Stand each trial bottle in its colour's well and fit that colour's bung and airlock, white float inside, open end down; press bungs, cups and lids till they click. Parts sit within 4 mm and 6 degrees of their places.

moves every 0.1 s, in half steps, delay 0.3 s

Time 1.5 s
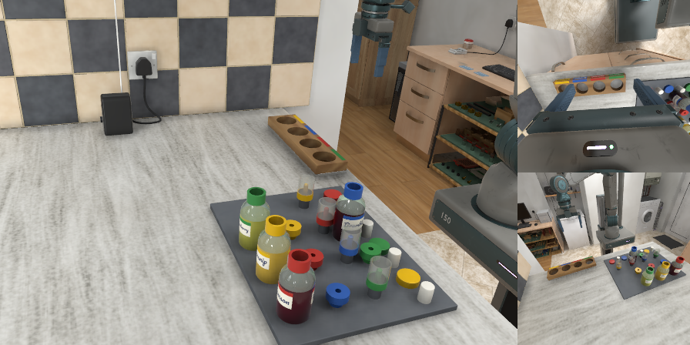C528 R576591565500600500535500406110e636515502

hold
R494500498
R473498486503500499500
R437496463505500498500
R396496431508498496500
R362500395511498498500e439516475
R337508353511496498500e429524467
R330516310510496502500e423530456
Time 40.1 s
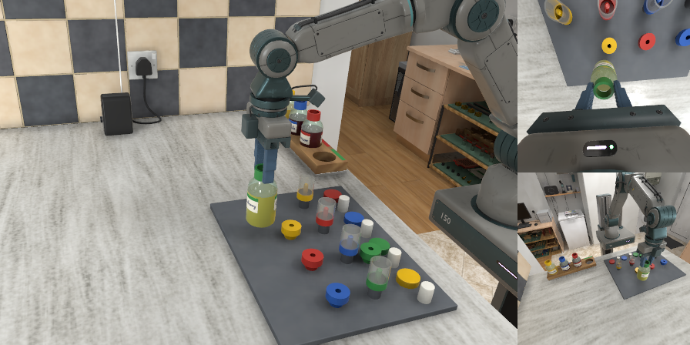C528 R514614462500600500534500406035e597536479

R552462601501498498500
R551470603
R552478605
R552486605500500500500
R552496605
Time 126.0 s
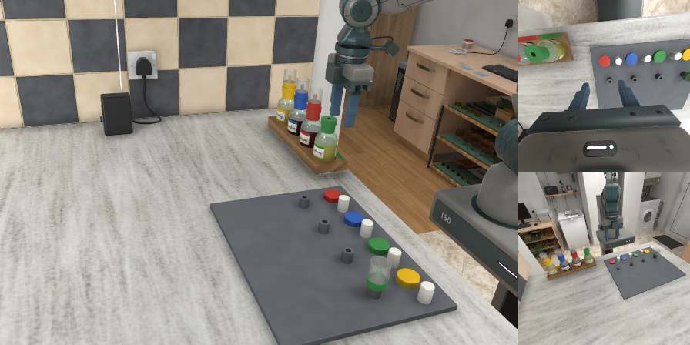C528 R554602498500600501535501406053e638515496

R514530390
R513530392
R511532391
R513534392
R513536392
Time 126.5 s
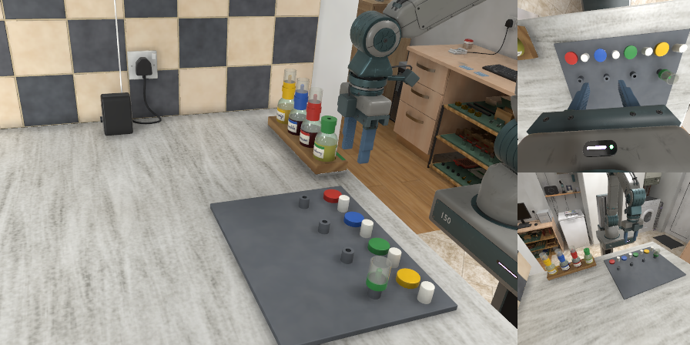C528 R557608469500600500534500406053e636515491

R513536392
R512538393
R511540397
R510542412
R510538429
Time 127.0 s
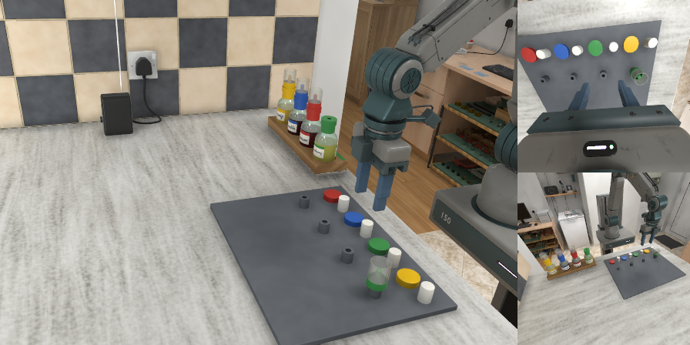C528 R561617442501600500534500406053e628518482

R506532455
R503526475
R501518492499500502500
R501512498
hold
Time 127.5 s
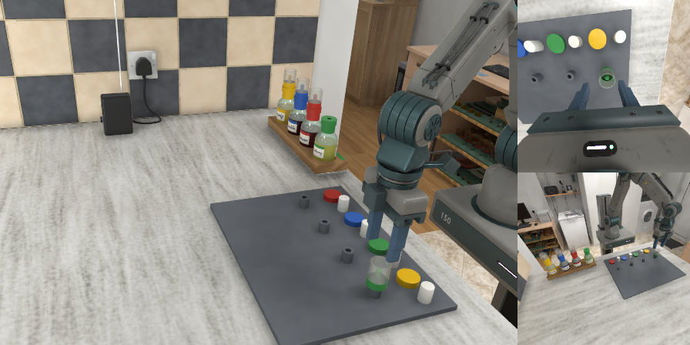C528 R563627421501600501534500406053e620524472

hold
hold
hold
R499512502
R499526502
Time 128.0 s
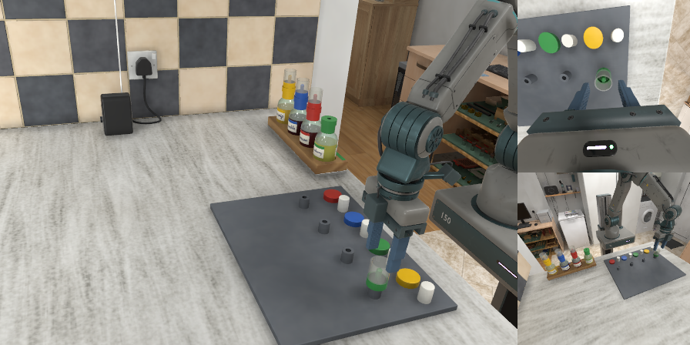C528 R563630420500600500534500406053e619524471

R499538502
R500538500
R500530500
R500520500
R500510500
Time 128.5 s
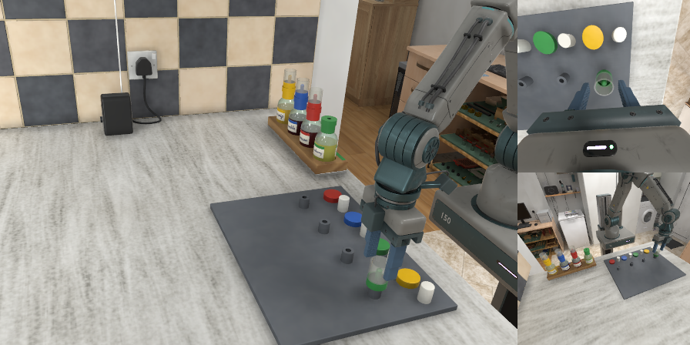C528 R563635420500600500534500406053e617526470

hold
hold
hold
R500500500500500500460
R500500500500500500460
R500500500500500500460
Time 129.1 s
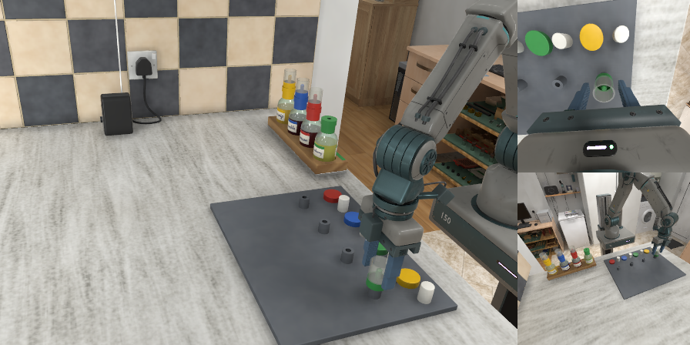C528 R563639420500600500534500406053e615527468

R500500500500500500490
R500490500500500500490
R500474500500500500490
R499452502
R500434504
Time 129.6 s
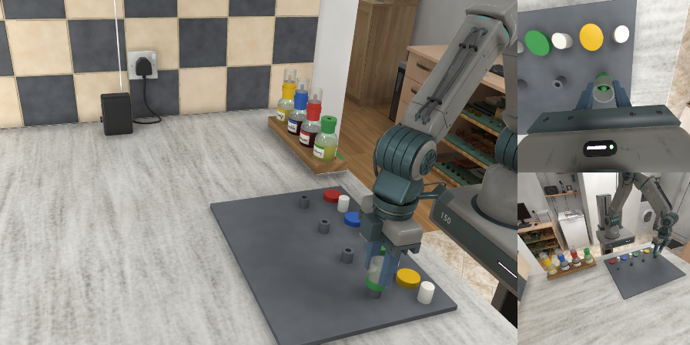C528 R563639420500600500534500406035e615527468

R500428523
R497438554
R494454583
R492464602
R492472608
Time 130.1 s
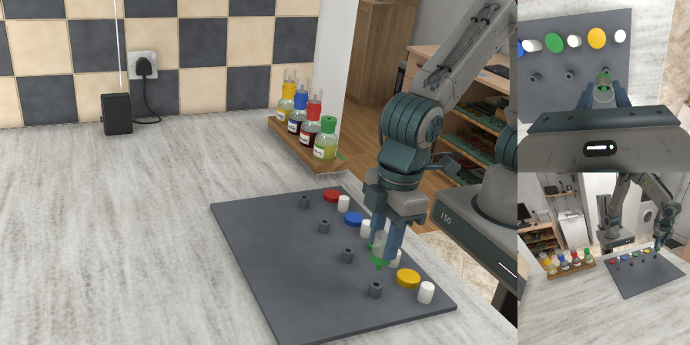C528 R563625423500600500535500406035e620523472

R492476612
R491480614
R492480612
R492480612
R492480612
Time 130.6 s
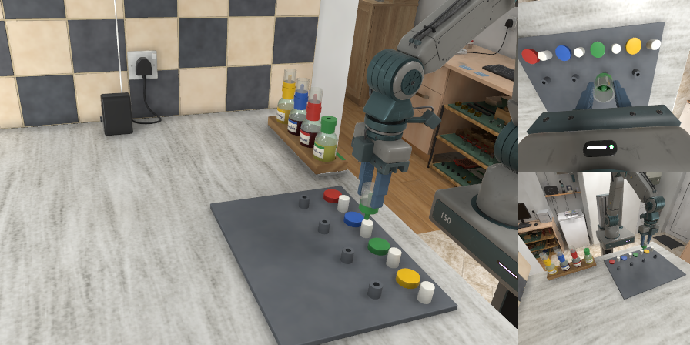C528 R561617449500600500535500406035e630517484

R492480612
R492480612501498498500
R492480612
R490480612
R492480612
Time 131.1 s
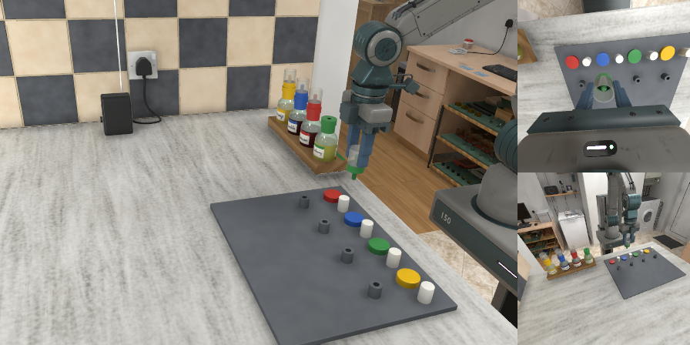C528 R559612478500600500535500406035e637515492

R492480612502500501500
R492480612
R490480612
R490482612
R492482612
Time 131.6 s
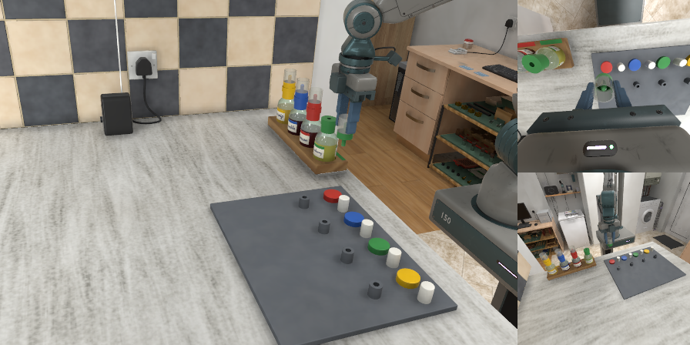C528 R557607507500600500536500407035e638515497

R493486604
R494492590
R494500568
R496508544
R500512523
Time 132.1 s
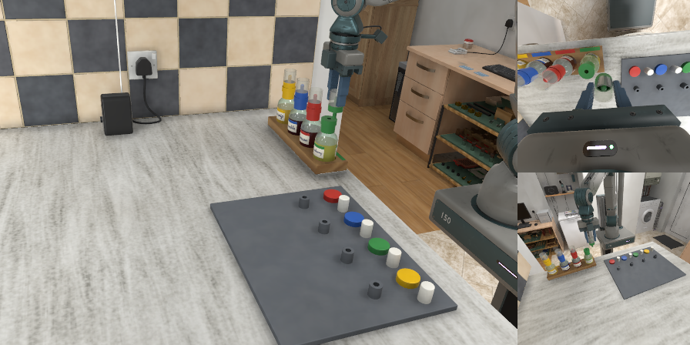C528 R554602534500600500536500407035e633516502

R501512509
hold
hold
R499500497
hold
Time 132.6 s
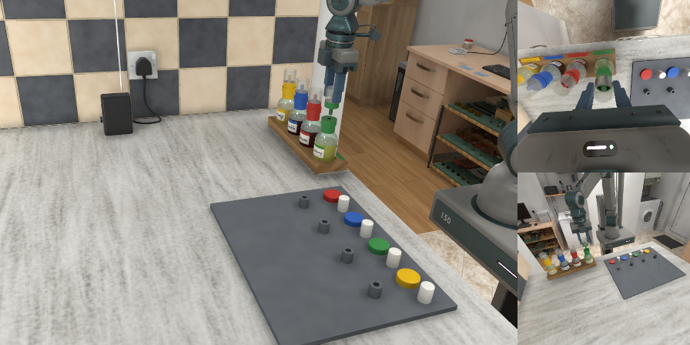C528 R554605543500600500535500407035e628517504

hold
R500500500
hold
R500504500
R498506499
R498508499
R500510500
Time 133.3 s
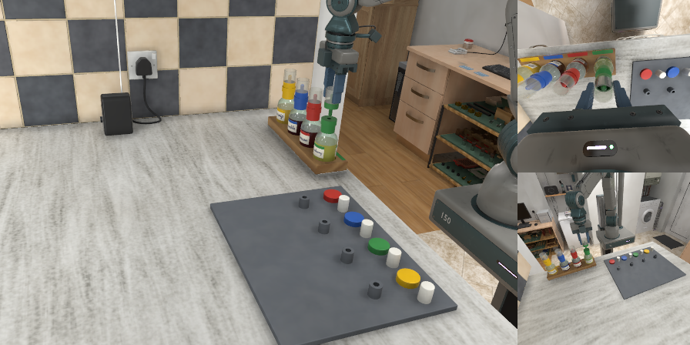C528 R554605542500600500536500407035e628517504

R500512500
R500512500
R499512502
R500512500
R500512500
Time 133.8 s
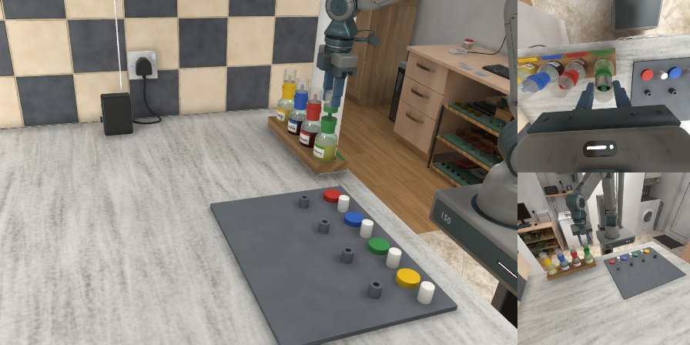C528 R553607542500600500536500407035e627518505

R500512500
R500512500
R500512500
R500512500
R500512500
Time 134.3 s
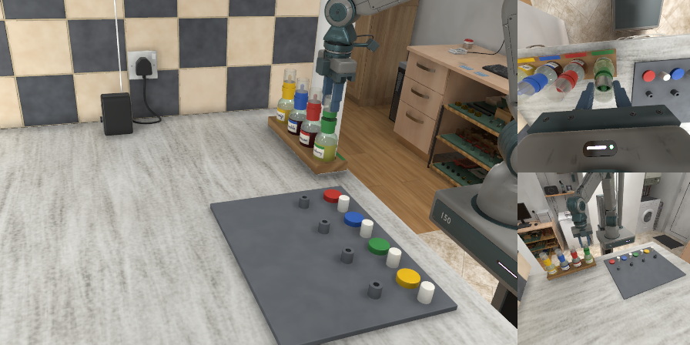C528 R553610543500600500536500407035e626518505

R500512500
R500516500
R500520500
R500526500
R500528500
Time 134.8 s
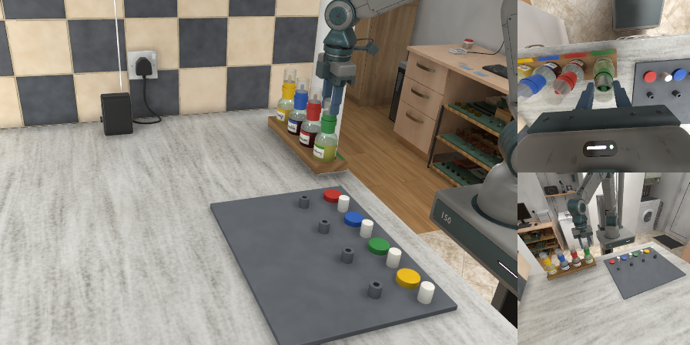C528 R553612543499600500535500407035e626518505

R498500499
hold
hold
hold
hold
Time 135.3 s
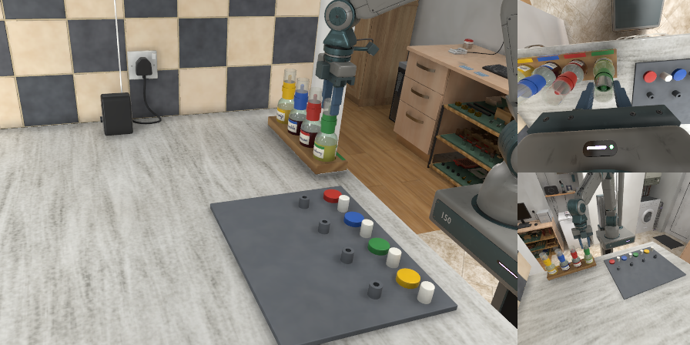C528 R553612543500600500535500407035e625518505

hold
R500502500500500500518
hold
hold
hold
hold
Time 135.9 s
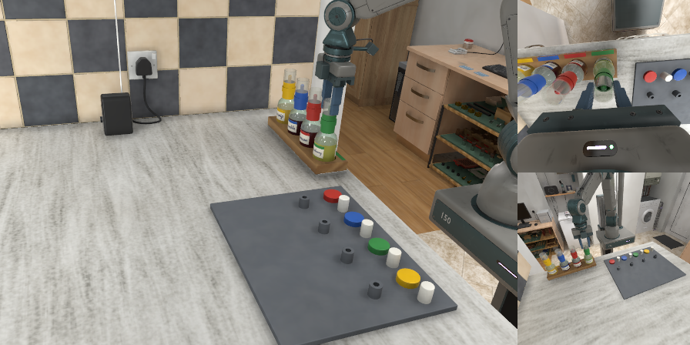C528 R553612543500600500535500407040e625518505

hold
R500480500
R503460499
R503436497
R502430488
R501446462
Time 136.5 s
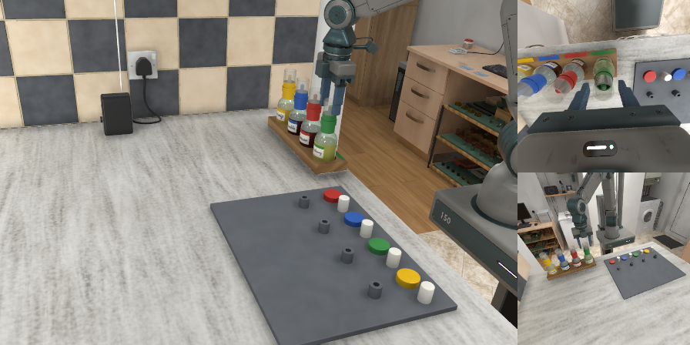C528 R553610543500600500536500407053e626518505

R507476430
R511506404
R512528393500500500487
R510548393
R510562399
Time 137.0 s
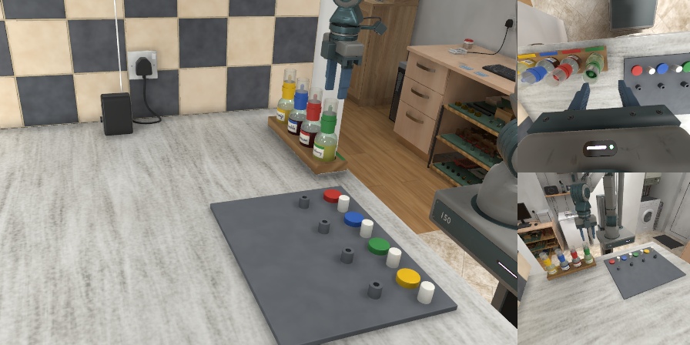C528 R554598533499600500536500407053e633516502

R509576407498502499500
R508586415
R508592422
R507592426
R507588434
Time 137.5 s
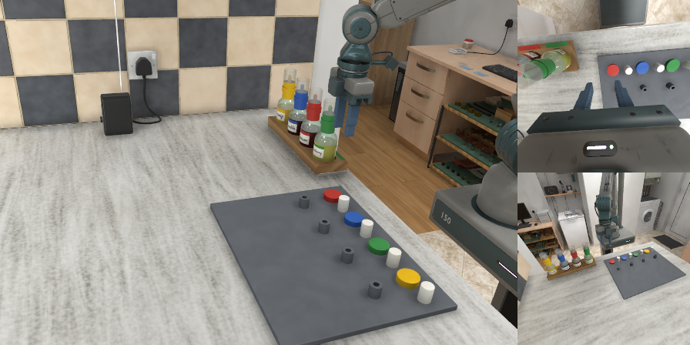C528 R557613507500600500535500406040e636515498

R505576446
R503558465
R501540481
R500524494
R501514498
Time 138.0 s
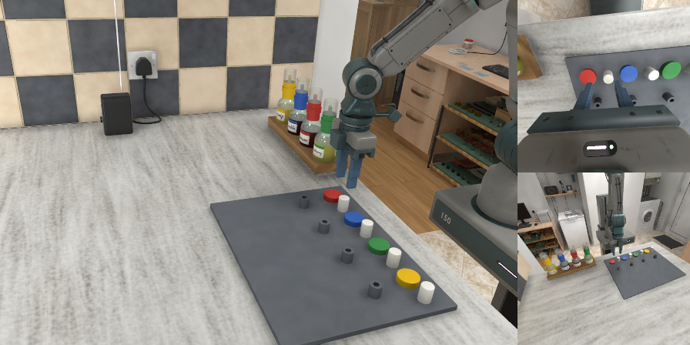C528 R559635491500600500534500406040e627518493

hold
hold
hold
R501508503
R502516501
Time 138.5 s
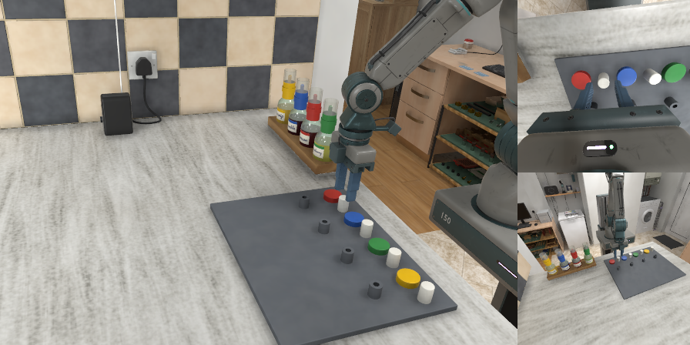C528 R559640489500600500535500406040e622519492

R500518500
R498512499
R500506500
hold
hold
hold
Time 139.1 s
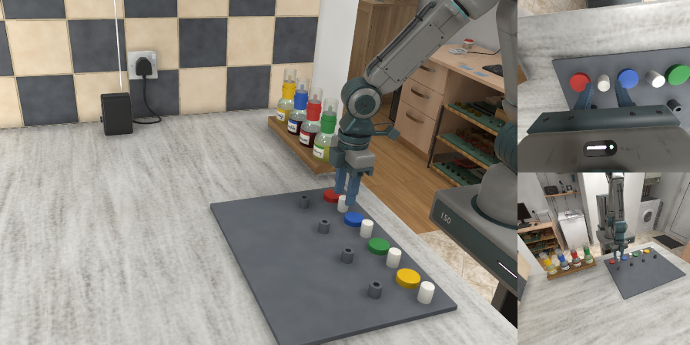C528 R559643489500600500535500406040e620520492

R500500500500500500460
hold
hold
hold
R500490500
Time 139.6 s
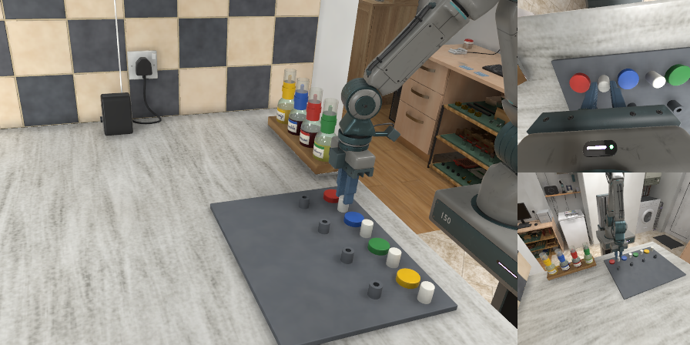C528 R559643489500600500535500406022e620520492

R500474500
R500446500
R499418502
R498402512
R494402528
R489412551
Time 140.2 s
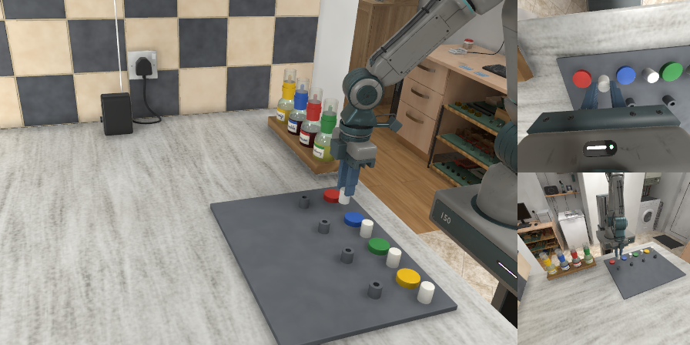C528 R559636489500600500535500406022e624519493

R483424575
R479434590
R477438596
R476440598
R475444600
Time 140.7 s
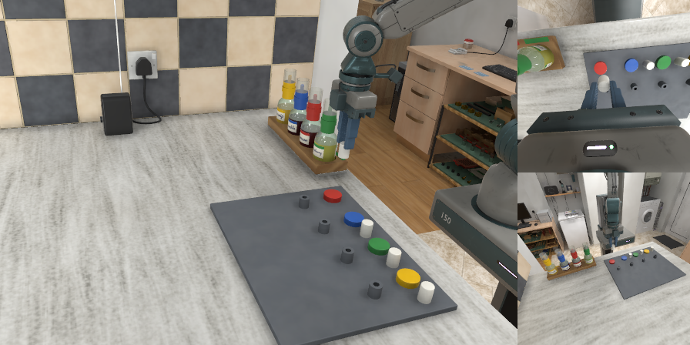C528 R556613501500600499535500406022e636515496

R475450602
R474456603
R473460605503500499500
R474464610
R472470609
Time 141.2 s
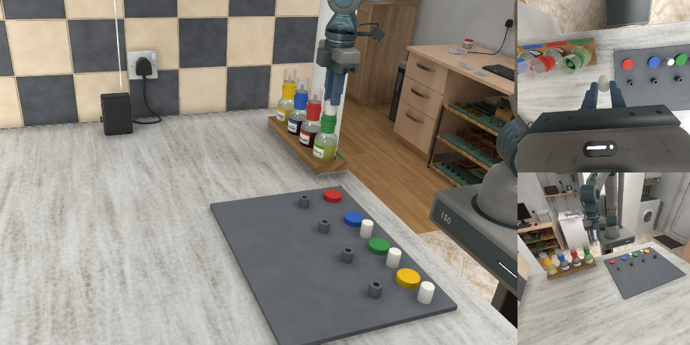C528 R550598526500600499535499406022e632516500

R473476612
R473482612
R473488612
R473494612
R472498614
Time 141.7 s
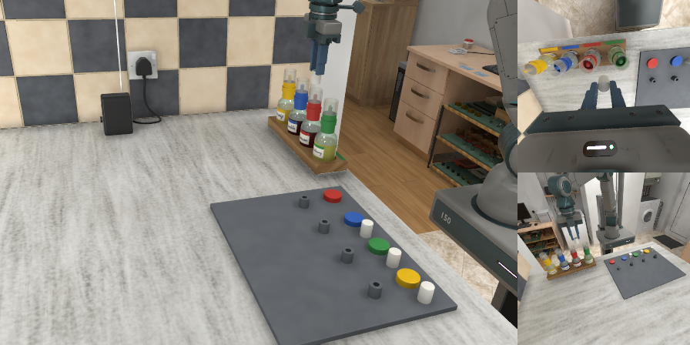C528 R543590554500600500535500406022e620521508

R470504613500498500500
R470510613
R474516603
R477518590
R484522566
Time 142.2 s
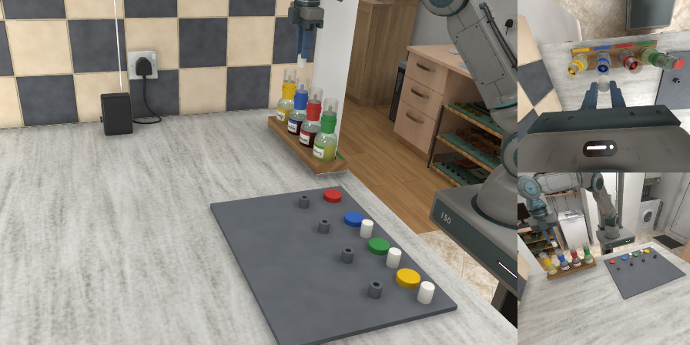C528 R536589583501600500536499407022e604533524

R488524543
R495520519
R498514506
R500508500
hold
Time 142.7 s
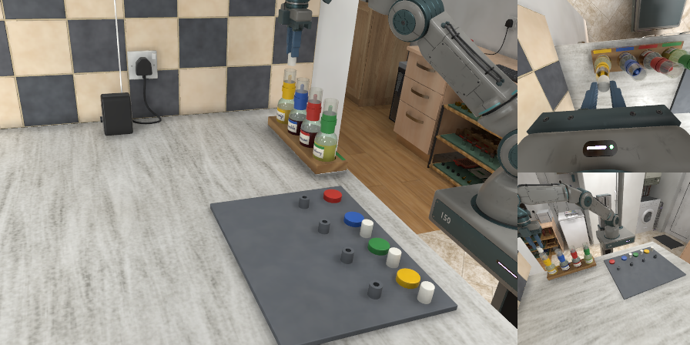C528 R531595601500600500536500407022e595551542

hold
hold
R500514500
R500528500
R500534500
R500532500
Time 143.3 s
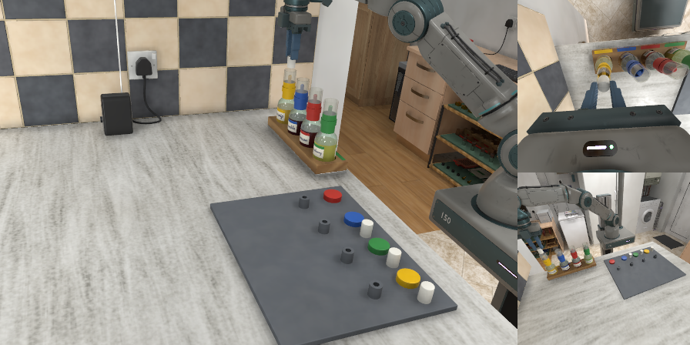C528 R531596601500600500536500407022e595552542

R500524500
R500516500
hold
hold
hold
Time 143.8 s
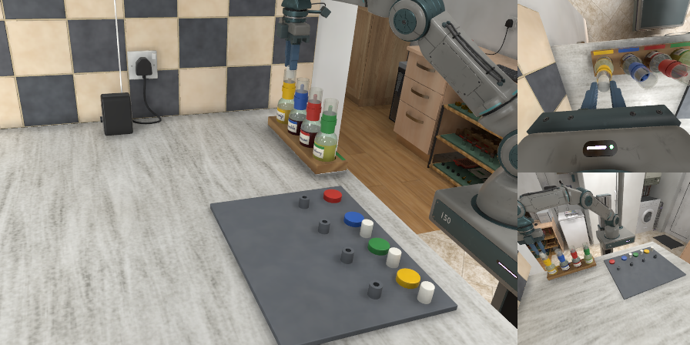C528 R531604601500600500536500407022e595551541

R501500498500500500517
hold
hold
hold
hold
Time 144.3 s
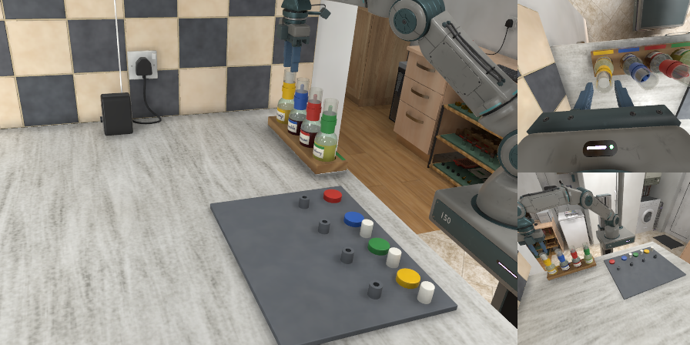C528 R531605601500600500536500407039e595550541

hold
hold
R501482498
R503466493
R510456467
R518460436
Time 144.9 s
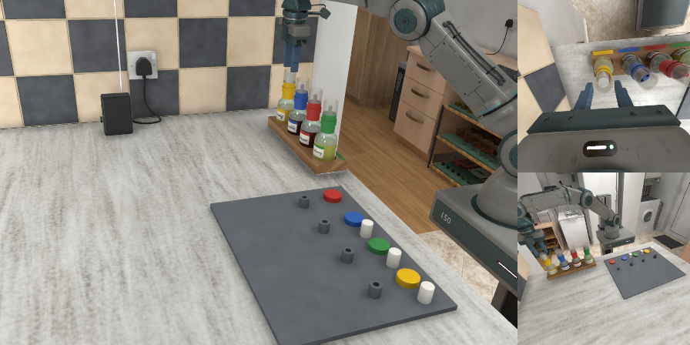C528 R531605601500600500536500407039e595550540

R524470407
R527484393
R530496387
R530500387
R532504386500500500500
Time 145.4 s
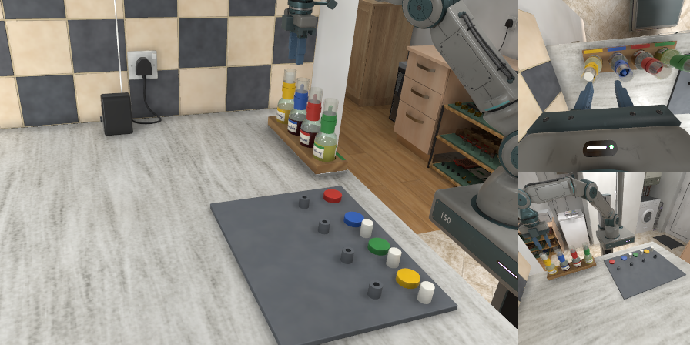C528 R534596590500600500536500407039e600540531

R531506388
R531510388
R530514387
R530520387
R529522389
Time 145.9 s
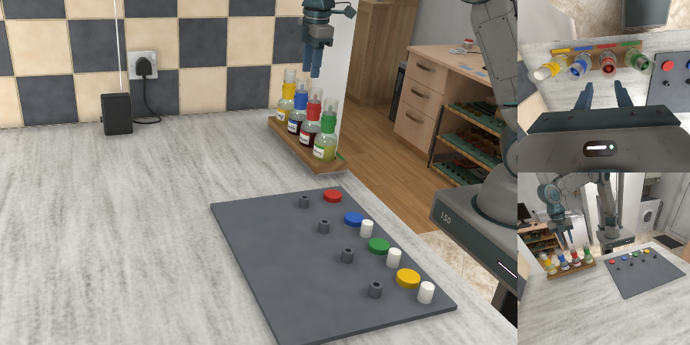C528 R542596561500600501536501407039e615524513

R529526389498502499500
R528528391
R528532391
R527536393
R527542393
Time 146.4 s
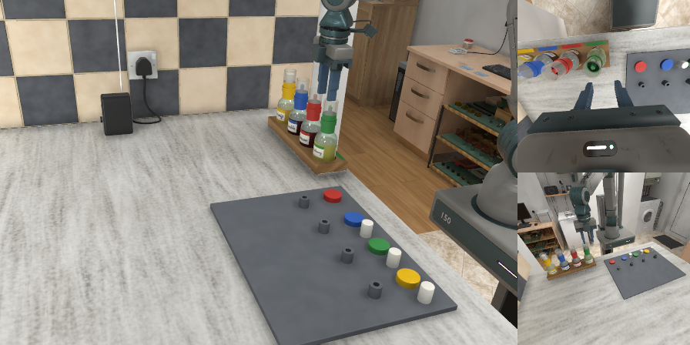C528 R550601532500600500535500406039e629517502

R529544395499500502500
R528546397
R528550397
R525554398
R525556400
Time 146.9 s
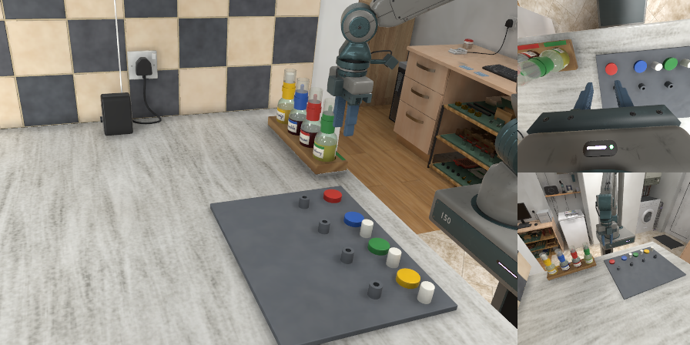C528 R557611505500600500535500406039e637515497

R526556401
R525558405
R520558418
R517556438
R510546463
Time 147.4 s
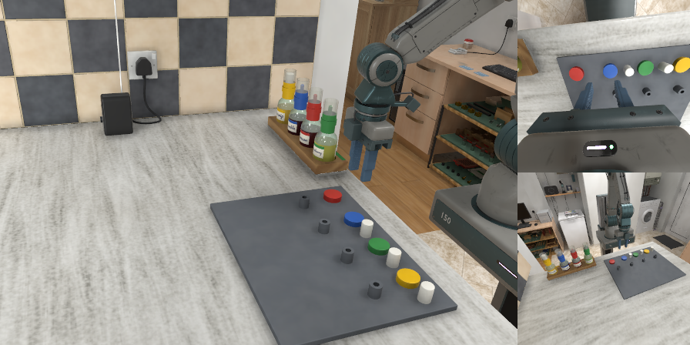C528 R564625479500600500535501406039e635515492

R504536484
R501524498
R500512500
R500504500
R500502500
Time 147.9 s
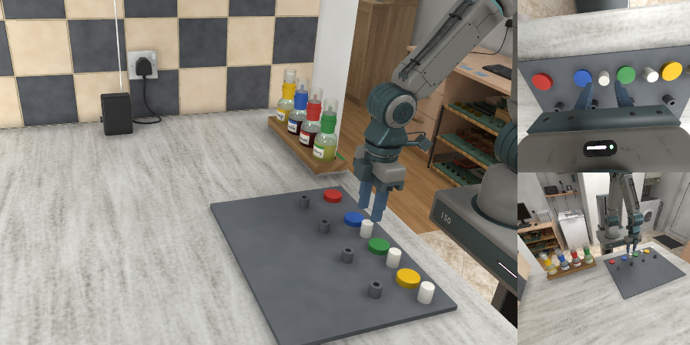C528 R568638466500600501535501406039e628518487

hold
hold
R499508502
R500518500
R500520500
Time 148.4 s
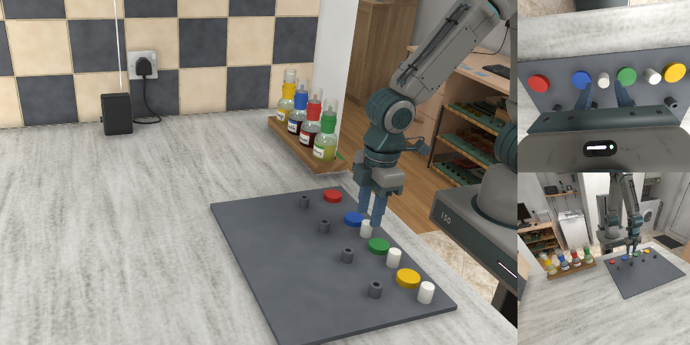C528 R568640466500600500535500406039e627518487

R500514500
hold
hold
hold
R500500500500500500461
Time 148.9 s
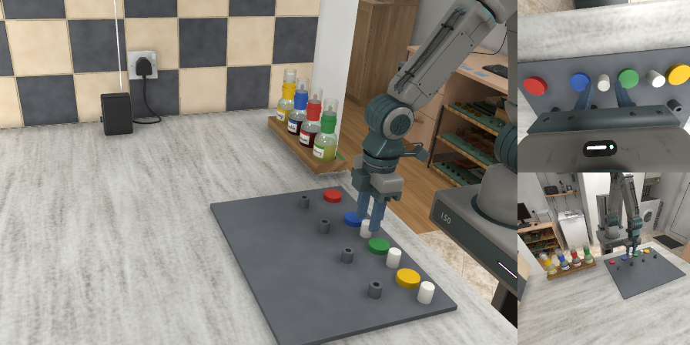C528 R568643466500600500535500406039e624519486

hold
hold
hold
R500490500
R500472500
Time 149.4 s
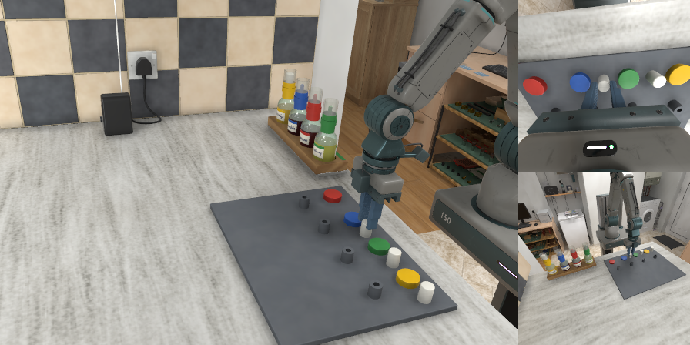C528 R568643466500600500535500406022e624519486

R497448514
R493426536
R486418561
R481420580
R479426590
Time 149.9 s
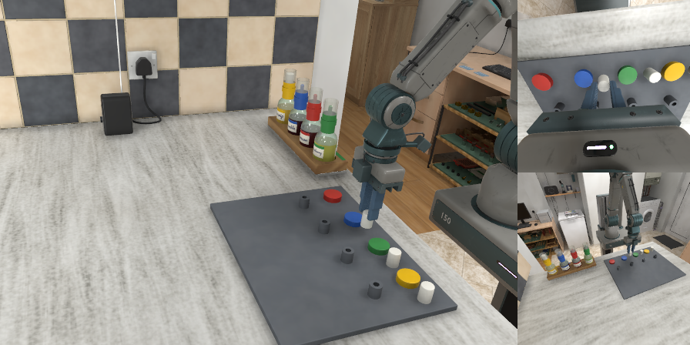C528 R567636467500600500535500406022e628518487

R477430596
R476434598
R474436599
R475440602
R474444603
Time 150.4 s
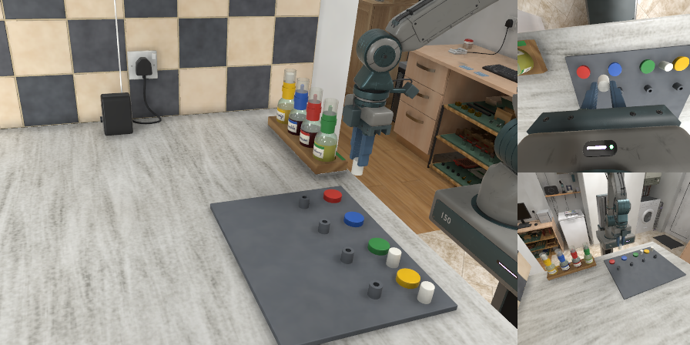C528 R562616489499600500535500406022e639514494

R475450606
R473454607
R472458609
R473464612501500498500
R473470612
